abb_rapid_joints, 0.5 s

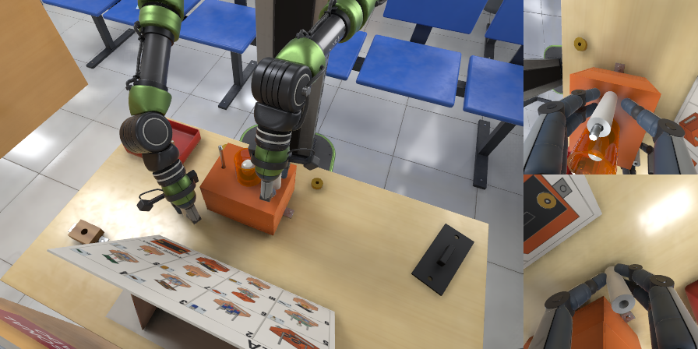R joints -9 28 33 39 -41 108, 593 -101 22, -5 -7 -100, -56 -82 8, 8, tips 0 -12 143, 12 13 145, -12 14 145. L joints -17 8 82 -9 -60 -164, 523 95 125, -17 2 -98, 98 -6 -17, 29, tips 0 23 145, 12 -23 146, -12 -23 146. Torso joints 805. Base. Camera 888 181 693, -54 -17 -82, -28 96 -2
T_ROB_R: MoveAbsJ [-9.1,27.6,33.1,39.3,-41.5,107.9], vmax, fine, tool0;
T_ROB_R: g_MoveTo 8.5;
T_ROB_R: Set_thumb [0.0,-11.8,142.5];
T_ROB_R: Set_index [11.5,13.3,145.5];
T_ROB_R: Set_middle [-11.5,14.2,145.4];
T_ROB_L: MoveAbsJ [-17.2,7.6,81.6,-8.7,-60.1,-164.1], vmax, fine, tool0;
T_ROB_L: g_MoveTo 28.9;
T_ROB_L: Set_thumb [0.0,23.2,144.7];
T_ROB_L: Set_index [11.5,-23.0,146.2];
T_ROB_L: Set_middle [-11.5,-22.7,146.0];
Set_torso [805.3];
Set_base [0.0,0.0,0.0];

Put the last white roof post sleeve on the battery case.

T_ROB_R: MoveAbsJ [-9.1,27.5,33.2,39.3,-41.5,108.0], vmax, fine, tool0;
T_ROB_R: g_MoveTo 0.0;
T_ROB_R: Set_thumb [0.0,14.7,127.5];
T_ROB_R: Set_index [11.5,-11.1,133.5];
T_ROB_R: Set_middle [-11.5,-11.1,133.5];
T_ROB_L: MoveAbsJ [-17.3,7.2,87.0,-8.4,-65.1,-164.8], vmax, fine, tool0;
T_ROB_L: g_MoveTo 31.1;
T_ROB_L: Set_thumb [0.0,24.8,145.1];
T_ROB_L: Set_index [11.5,-23.6,146.4];
T_ROB_L: Set_middle [-11.5,-23.3,146.2];
Set_base [0.0,-0.1,0.0];
